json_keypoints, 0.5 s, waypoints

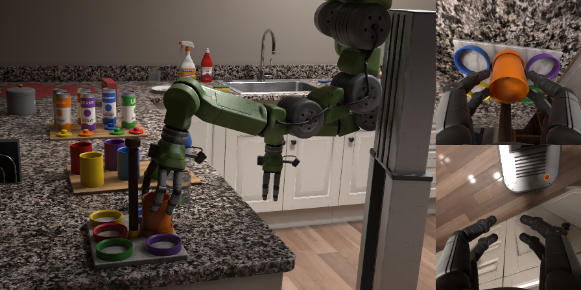R 246 -199 809, 0 0 -100, 12 99 0, 40, tips 18 -28 147, 18 28 146, -18 28 146, -18 -28 146. L 557 413 1001, 23 11 -97, -40 91 1, 63, tips 19 40 146, 18 -39 147, -18 -39 147, -18 40 147. Base. Camera 388 1614 1471, 3 -96 -26, -100 -3 3
{"right": {"points": [245.6, -198.8, 929.3, 242.3, -228.8, 809.4, 249.6, -169.6, 809.3], "thumb": [18.4, -27.6, 146.6], "index": [18.4, 28.1, 146.2], "middle": [-18.4, 28.1, 146.2], "ring": [-18.4, -28.1, 146.2]}, "left": {"points": [529.8, 399.8, 1117.7, 540.1, 450.7, 1001.8, 573.7, 374.6, 1001.2], "thumb": [18.8, 39.9, 146.3], "index": [18.4, -39.3, 146.6], "middle": [-18.4, -39.4, 146.6], "ring": [-18.4, 39.5, 146.5]}, "base": [0.0, 0.0, 0.000]}

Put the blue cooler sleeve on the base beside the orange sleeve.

{"right": {"points": [245.2, -199.1, 929.4, 241.9, -229.2, 809.5, 249.3, -169.5, 809.4], "thumb": [18.4, -27.8, 146.7], "index": [18.4, 28.4, 146.3], "middle": [-18.4, 28.4, 146.3], "ring": [-18.4, -28.4, 146.3]}, "left": {"points": [530.1, 399.1, 1132.2, 539.1, 453.2, 1016.3, 575.5, 370.9, 1015.7], "thumb": [18.8, 42.5, 146.3], "index": [18.4, -42.8, 146.5], "middle": [-18.4, -42.4, 146.5], "ring": [-18.4, 42.5, 146.5]}}
